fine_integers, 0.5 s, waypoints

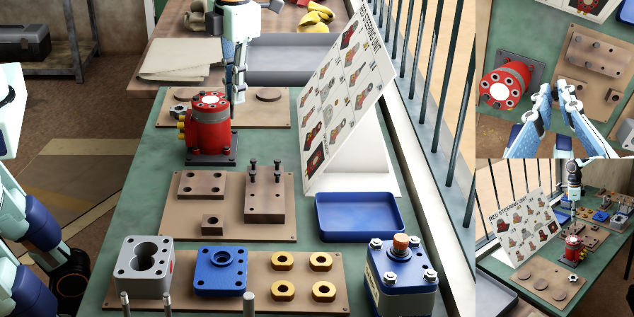R 517 -56 1012, -1 1 -100, 31 -95 -1, 12. Base. Camera 314 -1095 1527, 16 83 -53, 98 -21 -2
51747,-5648,101164,-30925,-4955,124,1163,0,0,0

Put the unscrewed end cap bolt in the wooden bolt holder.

52914,-17985,94215,-30993,-4962,61,690,-13,12,0
